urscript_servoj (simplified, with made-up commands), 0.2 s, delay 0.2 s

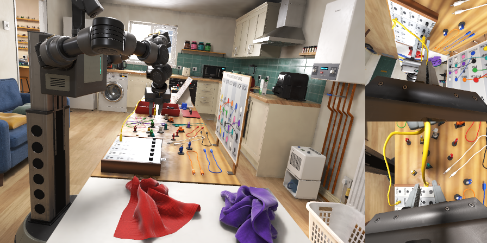R joints 106 35 -107 105 -55 28 57, 494 -135 977, -16 45 -88, 94 35 0, 30. L joints 114 18 -102 115 -37 -5 122, 494 -72 1081, 24 -66 -71, 94 34 0, 3. Torso joints 704. Base. Camera 716 -1257 1215, -8 97 -23, 99 10 10
right: servoj([1.8464, 0.6088, -1.8722, 1.8314, -0.9582, 0.4833, 0.9914])
right: rq_move(184)
left: servoj([1.9820, 0.3062, -1.7882, 2.0069, -0.6406, -0.0899, 2.1258])
left: rq_move(249)
set_torso([0.704])
set_base([0.000, 0.000, 0.0000])

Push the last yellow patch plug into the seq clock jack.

right: servoj([1.8476, 0.5987, -1.8688, 1.8328, -0.9617, 0.4789, 1.0031])
right: rq_move(254)
left: rq_move(255)
set_base([0.000, 0.000, -0.0001])
